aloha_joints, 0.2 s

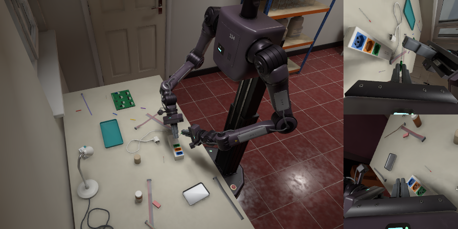R joints 8 15 -34 83 -54 -24 55, 393 67 169, 8 73 -68, 56 -60 -58, 2. L joints -22 25 -17 94 -42 -1 -98, 331 42 152, 36 -79 -49, 15 -47 87, 5. Torso joints 945. Base. Camera 765 848 1178, -29 -66 -70, -93 37 4
[-0.378, 0.435, -0.305, 1.649, -0.724, -0.016, -1.710, 0.05, 0.135, 0.263, -0.591, 1.447, -0.945, -0.421, 0.966, 0.02, 0.945, 0.000, 0.000, 0.000]

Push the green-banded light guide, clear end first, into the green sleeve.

[-0.377, 0.435, -0.305, 1.648, -0.725, -0.016, -1.710, 0.00, 0.127, 0.273, -0.588, 1.453, -0.948, -0.407, 0.956, 0.00, 0.945, 0.000, 0.000, 0.000]
